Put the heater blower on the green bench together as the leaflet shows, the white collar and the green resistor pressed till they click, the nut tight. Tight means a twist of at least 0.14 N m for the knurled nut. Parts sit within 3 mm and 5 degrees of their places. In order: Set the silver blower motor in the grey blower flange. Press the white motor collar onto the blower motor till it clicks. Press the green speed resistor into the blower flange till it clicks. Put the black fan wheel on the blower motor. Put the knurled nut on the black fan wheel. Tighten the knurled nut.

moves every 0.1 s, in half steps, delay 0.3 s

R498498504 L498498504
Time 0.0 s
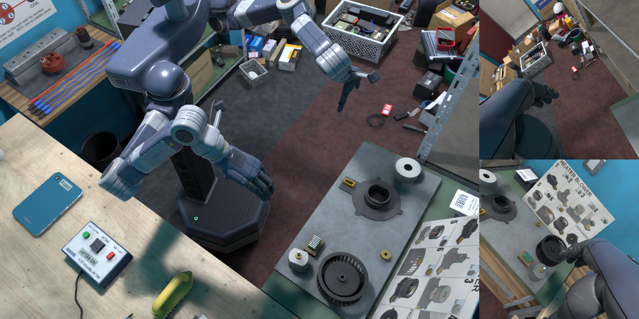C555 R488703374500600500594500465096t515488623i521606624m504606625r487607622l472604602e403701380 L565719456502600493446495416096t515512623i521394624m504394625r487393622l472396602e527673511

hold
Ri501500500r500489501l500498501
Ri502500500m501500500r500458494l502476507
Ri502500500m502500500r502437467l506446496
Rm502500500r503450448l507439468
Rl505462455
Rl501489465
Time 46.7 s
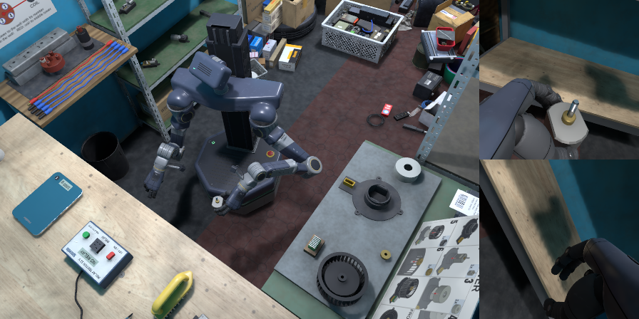C555 R356892481462593504472493404034t515522624i524571625m506571626r490540566l479539559e371905551 L441872449425565513517500599054t515489625i524420626m507419626r490457556l478458551e548878495

R500460502e502460500 L500456500e500458498
R500458502e500460500 L502456502e500458498
R500458502e500460500 L502456502e500458500
R500460502e502460502 L500458502e500460500
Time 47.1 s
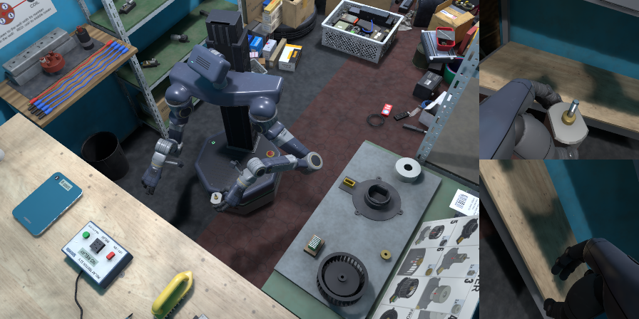C555 R356883481462593504472493404034t515522624i524571625m506571626r490540566l479539559e371896551 L441863449425565513517500599054t515489625i524420626m507419626r490457556l478458551e548869495

R500458502e500460500 L500456502e500458498
R500458500e498460498 L502454502e500458498
R500460500e500460500 L502456502e500458498
R500460502e502460502 L500458502e500460500
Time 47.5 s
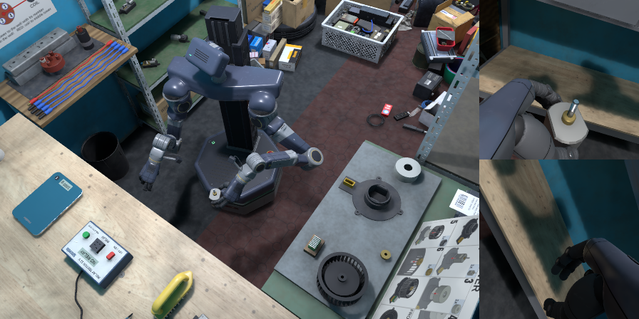C555 R356874481462593504472493404034t515522624i524571625m506571626r490540566l479539559e371888551 L441855449425565513517500599054t515489625i524420626m507419626r490457556l478458551e548860495

R500460502e502460502 L500458500e500460500
R500460502e502460502 L502458502e500460500
R500458502e498458498 L502454502e500458498
R500456502e498458498 L500452502e500456496
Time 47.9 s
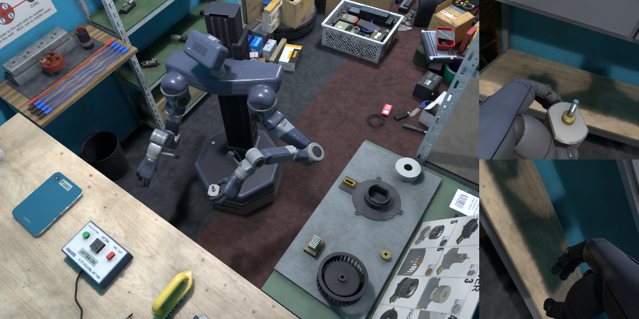C555 R356865481462593504472493404034t515522624i524571625m506571626r490540566l479539559e371879551 L441846449425565513517500599054t515489625i524420626m507419626r490457556l478458551e548851495

R500458502e500460500 L500456502e500458498
R500460502e502460502 L500458502t508449482i497527494e500460500
R500458502e500458500 L502454502e500458498
R500458502e500458500 L502454502e500458498
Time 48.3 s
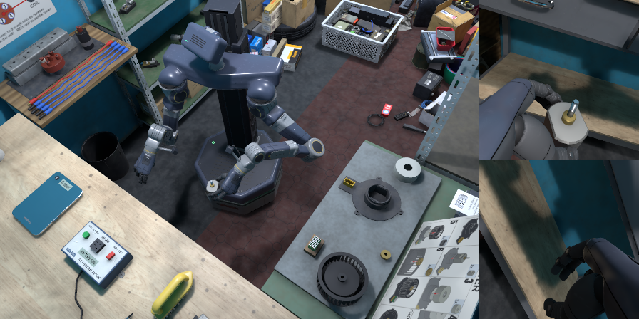C555 R356856481462593504472493404034t515522624i524571625m506571626r490540566l479539559e371870551 L441837449425565513517500599054t515489625i524420626m507419626r490457556l478458551e548842495

R500458502e498458498 L500454502e500458498
R500460502e500460500 L500458502e500458500
R500458502e500460500 L500456502e500458498
R500458502e500458500 L502454502t504448481e500458498
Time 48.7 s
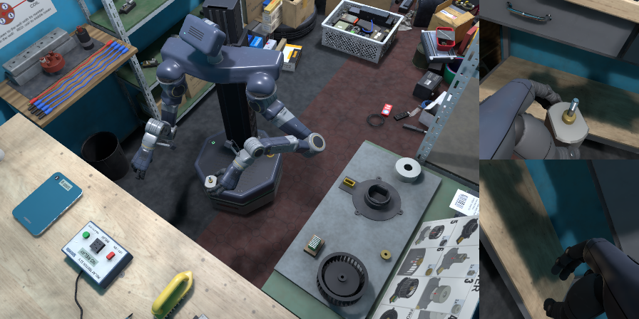C555 R356847481462593504472493404034t515522624i524571625m506571626r490540566l479539559e371861551 L441828449425565513517500599054t518489625i524419626m506420626r490457556l478458551e548833495

R500458502e500458500 L502454502e500458500
R500460502e502460500 L502456502e500458500
R500458502e498460498 L500456502e500458498
R500460502e498460500 L500458502e500458498
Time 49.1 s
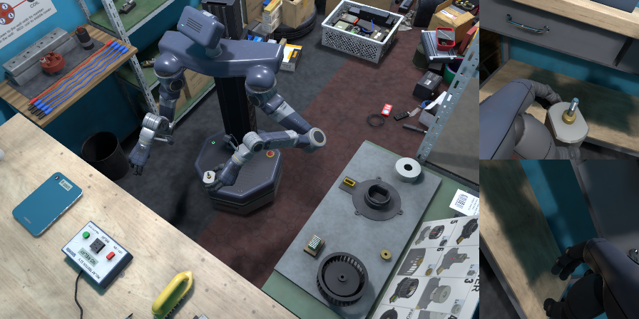C555 R356838481462593504472493404034t515522624i524571625m506571626r490540566l479539559e371852551 L441819449425565513517500599054t518489625i524419626m506420626r490457556l478458551e548824495

R500460502e500460500 L500458502e500460500
R500458502e500460498 L502456502e500458498
R500460502e502460500 L502456502e500460500
R500460502e500460500 L502456502e500458498
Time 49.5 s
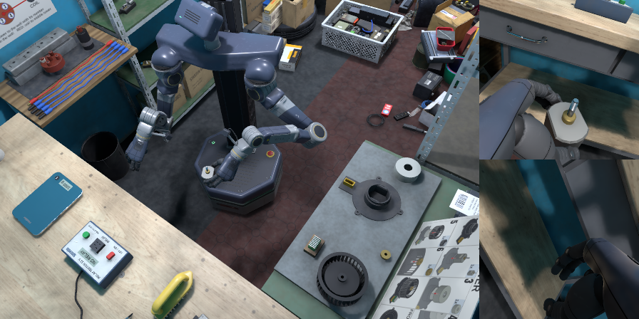C555 R356830481462593504472493404034t515522624i524571625m506571626r490540566l479539559e371843551 L441810449425565513517500599054t517489625i524420626m506420626r490457556l478458551e548815495

R500460502e500460500 L500458502e500460498
R500462502e502462502 L500460502e500462500
R500468502e508464508 L500466502e500464504
R500474502e510470510 L502472502t504448481e500470506
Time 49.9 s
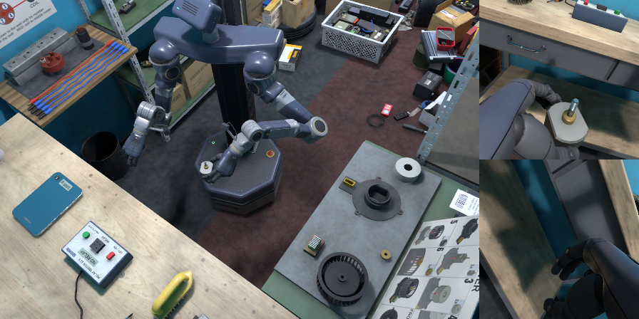C555 R356821481462593504472493404034t515522624i524571625m506571626r490540566l479539559e372834551 L441801449425565513517500599054t517489625i524420626m506420626r490457556l478458551e548806495

R502482502e506478504 L502476502e500478502
R502488502e500488500 L500484502e500488498
L500490502
hold
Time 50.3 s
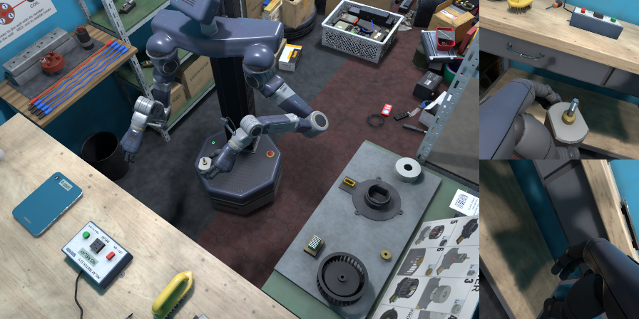C555 R356814481462593504472493404034t515522624i524571625m506571626r490540566l479539559e373827553 L441795449425565513517500599054t517489625i524420626m506420626r490457556l478458551e548799496

Lt505449482i498526494
R500496502
hold
hold
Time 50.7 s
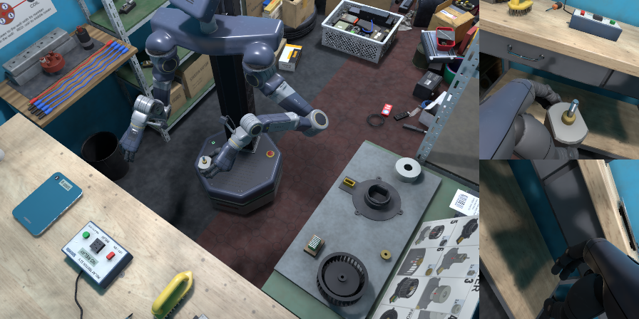C555 R356813481462593504472493404034t515522624i524571625m506571626r490540566l479539559e373825553 L441793449425565513517500599054t515489625i524420626m506419626r490457556l478458551e548798497

R500494502 L500490502
R500484502e500486500 L500482502e500484498
R500474502e504474502 L502472502e500472500
R500466504e504464504 L502462502e500464502
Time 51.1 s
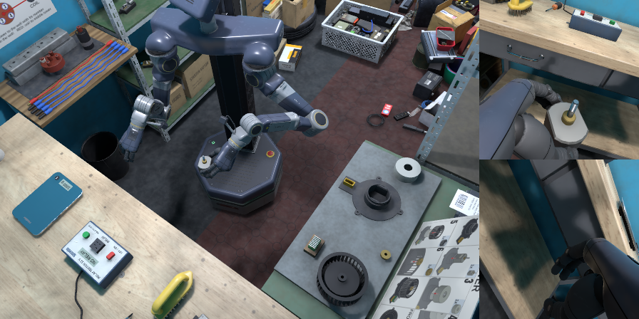C555 R356813481462593504472493404034t515522624i524571625m506571626r490540566l479539559e373825553 L441793449425565513517500599054t515489625i524420626m506419626r490457556l478458551e548797496

R500458504e498458498 L502454502e500458496
R500448502e490454490 L500444502e500452492
R500446502e488454488 L500444502e500452490
R500452502e492456494 L500450502e500454494
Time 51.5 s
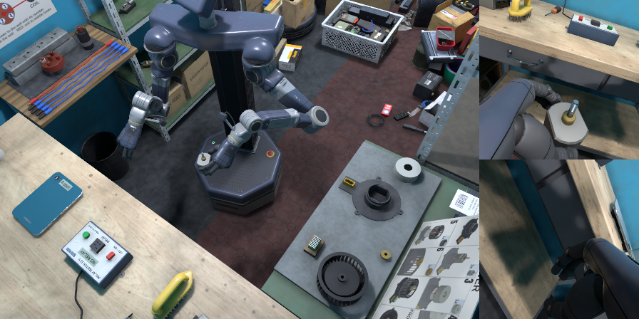C555 R356806481462593504472493404034t515522624i524571625m506571626r490540566l479539559e373820553 L441787449425565513517500599054t515489625i524420626m506419626r490457556l478458551e548792496

R500458502e498458500 L502456504e500458498
R500460502e500458500 L502456504e500458500
R500462502e502460502 L502458502e500458500
R500460502e500460500 L500456502t506450483m499525492e500458498
